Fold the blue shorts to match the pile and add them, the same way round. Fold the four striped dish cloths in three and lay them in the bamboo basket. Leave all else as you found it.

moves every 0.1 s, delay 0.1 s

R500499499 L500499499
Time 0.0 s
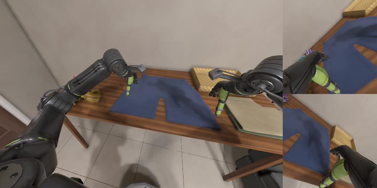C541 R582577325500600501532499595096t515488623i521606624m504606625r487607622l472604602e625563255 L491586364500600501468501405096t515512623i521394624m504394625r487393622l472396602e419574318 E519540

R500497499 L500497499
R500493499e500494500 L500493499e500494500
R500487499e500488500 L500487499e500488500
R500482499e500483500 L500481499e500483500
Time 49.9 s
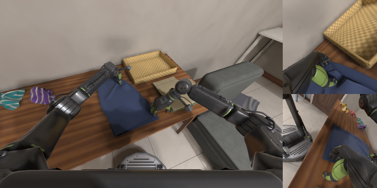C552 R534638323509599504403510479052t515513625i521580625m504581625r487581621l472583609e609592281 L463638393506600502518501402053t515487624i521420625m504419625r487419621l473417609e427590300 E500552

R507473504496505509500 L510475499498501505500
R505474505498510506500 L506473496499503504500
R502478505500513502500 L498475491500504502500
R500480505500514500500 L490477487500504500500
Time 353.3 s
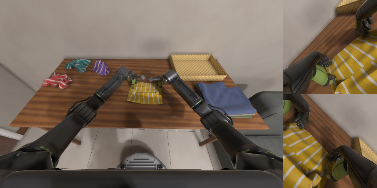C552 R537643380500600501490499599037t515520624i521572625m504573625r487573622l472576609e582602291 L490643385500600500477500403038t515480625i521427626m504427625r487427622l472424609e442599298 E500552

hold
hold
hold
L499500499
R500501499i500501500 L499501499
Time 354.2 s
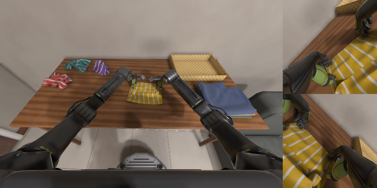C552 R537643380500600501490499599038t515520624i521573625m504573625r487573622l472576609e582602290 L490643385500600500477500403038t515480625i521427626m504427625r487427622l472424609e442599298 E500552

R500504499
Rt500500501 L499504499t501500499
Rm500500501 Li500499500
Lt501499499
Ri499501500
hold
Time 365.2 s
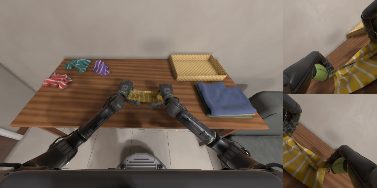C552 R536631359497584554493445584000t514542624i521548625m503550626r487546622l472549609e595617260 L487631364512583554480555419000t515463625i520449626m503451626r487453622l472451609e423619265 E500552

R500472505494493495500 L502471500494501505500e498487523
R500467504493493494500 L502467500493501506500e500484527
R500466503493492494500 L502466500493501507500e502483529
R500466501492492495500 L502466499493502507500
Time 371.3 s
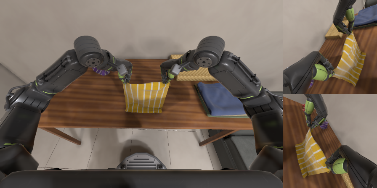C552 R533586338500600504444496583000t513543624i521548625m503550627r487546622l472549609e609576291 L486586338500600505443504418000t515463625i520448626m503450626r487453622l472451609e407574297 E500552

R500515522503506500500 L499515523503494500500
R501515523503506500500 L500515523503493500500
R501515523503507501500 L500515522502493499500
R500516522502507501500 L500515522502494499500
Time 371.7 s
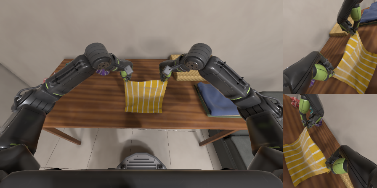C552 R533593348500600508452493587000t513543624i521548625m503550627r487546622l472549609e606579291 L486593349500600509451507413000t515463625i520448626m503450626r487453622l472451609e409578297 E500552

R500516521502506500500 L500515522502494499500
R500516522501505500500 L500517522501494499500
R500517521501505501500 L500517521501495500500
R500517521501505501500 L500517521501495500500
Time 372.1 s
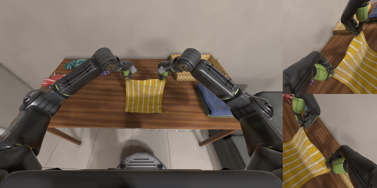C552 R533601358500600509460491591000t513543624i521549625m503550627r487546622l472549609e603583292 L486601359500600510459509409000t515463625i520448626m503450626r487453622l472451609e412581298 E500552

R500517521501505500500 L500517521501495499500
R500517521500505500500 L499517521501495499500
R500518520500505501500 L500517521500495500500
R500518520501505501500 L500517521500495500500
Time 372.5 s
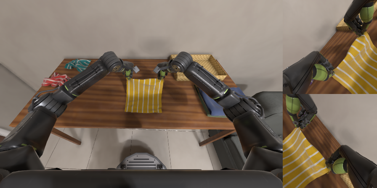C552 R533609368500600509467491594000t514543624i521549625m503550627r487546622l472549609e598586293 L486609368500599510466510407000t515463625i520448626m503450626r487453622l472451609e416584298 E500552

R500518520501505500500 L500518520501496499500
R500518520501505500500 L500518520501496499500
R499518520500504500500 L500518520500496499500e513501505
R500519520500503500500 L500518520500496500500
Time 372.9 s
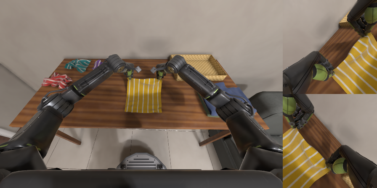C552 R533617377500600510474491596000t514543624i521549625m503550627r487546622l472549609e593588295 L486617378500600510472510405000t515463625i520448626m503450626r487453622l472451609e421586300 E500552

R500519520500503500500 L499518520500496500500
R500519519500503500500 L500519520500497500500
R500519519500503500500 L500519520500497500500
R500519519500503501500 L500519519500497499500
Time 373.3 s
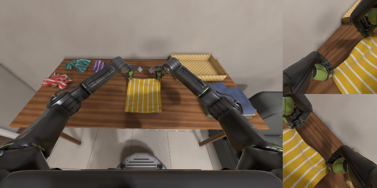C552 R533626386500600508478492597000t514543624i521549625m503550627r487546622l472549609e586589298 L486626387500600509477508403000t515463625i520448626m503450626r487453622l472451609e428587302 E500552

R500520518500503501500 L500520518500497499500
R500520517500503500500 L500520517500497500500
R500520516 L500520516
R500519514500501500500 L500519515500499500500
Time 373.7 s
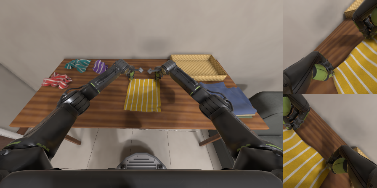C552 R533636394500600507482493598000t514543624i521549625m503550627r487546622l472549609e578590300 L486635395500600508481508402000t515463625i520448626m503450626r487453622l472451609e436587304 E500552

R500514510500501500500 L500514510
R500508505500501500500 L500508505500499500500
R500503501 L500503501
hold
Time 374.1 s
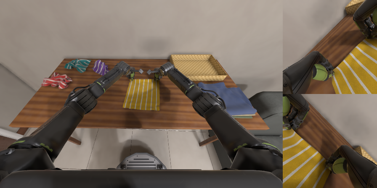C552 R533642398500600506483494598000t514543624i521549625m503550627r487546622l472549609e572589302 L486641399500600507482507402000t515463625i520448626m503450626r487453622l472451609e444586305 E500552

hold
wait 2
Rt503515495i499492497m501494497r500502500l500501500 Lt502481493i500510496m501504497r500498500l500499500
R500498499t502504498i500502500m501501498r500508500l499505500 Lt501491496i501502498m501498498r500493500l498493501
Rt502493500i500505499m501510499r500512500l501510500 Lt500502499i501493500m500490500r500490500l500487500
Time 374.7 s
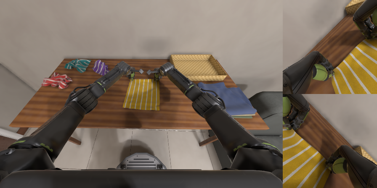C552 R533642399500600507483494598000t514543624i521549625m503550627r487548622l472550609e571589302 L486641399500600507482507402000t515463625i520448626m504449626r487452622l472450609e445586305 E500552

Rt501488500i500512500m501512499r500513500l500514500 Lt500506500i501489501m500489500r500489500l500489500
Rt501488500i500512500m501510499l500509500 Lt499508500i500490500m500491500r501491500l501491499
Rt500493501m500504500r500505500l500506500 Lt500505500i500495499m500496500r500494500
Rt500498500i500503500 Li500499499r500497500
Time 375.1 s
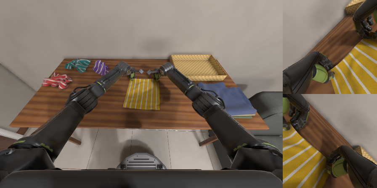C552 R533642399500600507483494598015t515532624i521561626m504563625r487561622l472563609e571589302 L486641399500600507482507402015t515468624i521438626m504438625r488439622l472437609e445586305 E500552

hold
Rt500501500
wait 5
R500497499 L499497499
R500495499 L499495499
R500492499 L500492499
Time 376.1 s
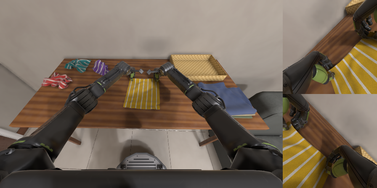C552 R533641399500600507483494598016t515531624i521562625m504563625r487563622l472565609e571589302 L486641400500600507482507402017t515469624i521437625m504437625r487437622l472435609e445586305 E500552

R500489499 L500488498
R500486499 L500486498
R499485498 L500485499
R499486498 L500486499
